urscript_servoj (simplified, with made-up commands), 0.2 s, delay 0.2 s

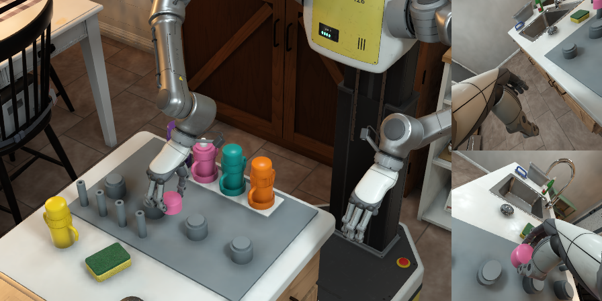R joints 99 34 -110 71 -106 48 -99, 763 -77 123, 1 1 -100, 99 -17 1, 42, tips 14 21 134, 27 79 136, 6 79 135, -11 44 63. L joints 84 87 -116 133 26 -47 97, 556 332 130, 0 -1 -100, -100 0 0, 84, tips 10 -1 134, 25 -101 135, 7 -101 135, -11 -101 132. Torso joints 831. Base. Camera 1700 908 1366, -59 -51 -63, -63 77 -3
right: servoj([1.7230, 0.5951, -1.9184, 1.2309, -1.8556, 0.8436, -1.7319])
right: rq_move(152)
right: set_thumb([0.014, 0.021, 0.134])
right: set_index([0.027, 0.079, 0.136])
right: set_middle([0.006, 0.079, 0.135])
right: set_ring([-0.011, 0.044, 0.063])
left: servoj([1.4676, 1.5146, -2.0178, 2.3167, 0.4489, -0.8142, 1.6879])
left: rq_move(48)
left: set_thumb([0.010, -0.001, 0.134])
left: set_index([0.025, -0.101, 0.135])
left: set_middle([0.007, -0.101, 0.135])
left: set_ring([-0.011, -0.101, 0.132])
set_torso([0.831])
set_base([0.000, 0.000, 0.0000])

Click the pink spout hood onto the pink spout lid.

right: servoj([1.9116, 0.7968, -1.9512, 1.7429, -1.9139, 1.0935, -1.3081])
right: rq_move(188)
right: set_thumb([0.020, 0.074, 0.110])
right: set_index([0.023, 0.049, 0.126])
right: set_middle([0.006, 0.052, 0.123])
right: set_ring([-0.011, 0.046, 0.060])
left: servoj([1.4674, 1.5128, -2.0177, 2.3131, 0.4501, -0.8124, 1.6871])
left: rq_move(49)
left: set_thumb([0.011, -0.001, 0.134])
left: set_index([0.025, -0.102, 0.135])
set_base([0.000, 0.000, -0.0005])
